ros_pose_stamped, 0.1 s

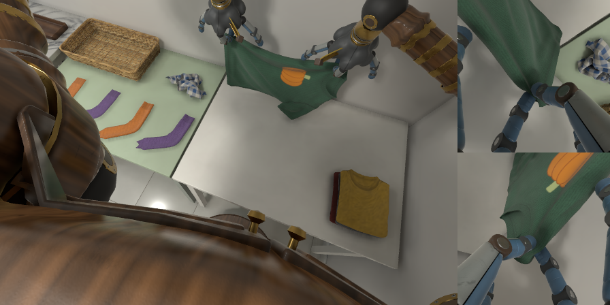R 765 -110 362, 40 0 -92, 92 0 40, 0, tips 0 -8 179, 116 0 177, 1 11 179, -115 0 177. L 766 288 362, 40 0 -91, -91 -4 -40, 0, tips 0 9 179, 115 0 177, 0 -10 179, -116 0 177. Base. Camera 94 23 915, 38 15 -91, 37 -93 0
right_pose: {position: {x: 0.7652, y: -0.1102, z: 0.3618}, orientation: {x: 0.691, y: 0.693, z: 0.144, w: 0.146}}
right_gripper: {position: 0.0000}
right_thumb: {thumb_x: 0.0000, thumb_y: -0.0085, thumb_z: 0.1786}
right_index: {index_x: 0.1157, index_y: -0.0001, index_z: 0.1771}
right_middle: {middle_x: 0.0011, middle_y: 0.0111, middle_z: 0.1785}
right_ring: {ring_x: -0.1153, ring_y: 0.0000, ring_z: 0.1771}
left_pose: {position: {x: 0.7661, y: 0.2884, z: 0.3622}, orientation: {x: -0.705, y: 0.678, z: -0.147, w: 0.145}}
left_gripper: {position: 0.0000}
left_thumb: {thumb_x: 0.0000, thumb_y: 0.0086, thumb_z: 0.1791}
left_index: {index_x: 0.1154, index_y: -0.0001, index_z: 0.1771}
left_middle: {middle_x: -0.0001, middle_y: -0.0103, middle_z: 0.1790}
left_ring: {ring_x: -0.1159, ring_y: 0.0000, ring_z: 0.1766}
base: {forward: 0.0000, left: 0.0000, turn_left: 0.000}

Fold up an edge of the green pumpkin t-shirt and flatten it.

right_pose: {position: {x: 0.7657, y: -0.1098, z: 0.3639}, orientation: {x: 0.691, y: 0.692, z: 0.147, w: 0.148}}
right_thumb: {thumb_x: 0.0000, thumb_y: 0.0156, thumb_z: 0.1618}
right_index: {index_x: 0.1159, index_y: -0.0001, index_z: 0.1770}
right_middle: {middle_x: -0.0005, middle_y: -0.0225, middle_z: 0.1530}
right_ring: {ring_x: -0.1160, ring_y: 0.0000, ring_z: 0.1773}
left_pose: {position: {x: 0.7672, y: 0.2882, z: 0.3646}, orientation: {x: -0.705, y: 0.678, z: -0.149, w: 0.147}}
left_thumb: {thumb_x: 0.0000, thumb_y: -0.0166, thumb_z: 0.1614}
left_index: {index_x: 0.1155, index_y: -0.0001, index_z: 0.1771}
left_middle: {middle_x: 0.0003, middle_y: 0.0247, middle_z: 0.1521}
left_ring: {ring_x: -0.1156, ring_y: 0.0000, ring_z: 0.1768}
base: {forward: 0.0000, left: -0.0001, turn_left: 0.000}
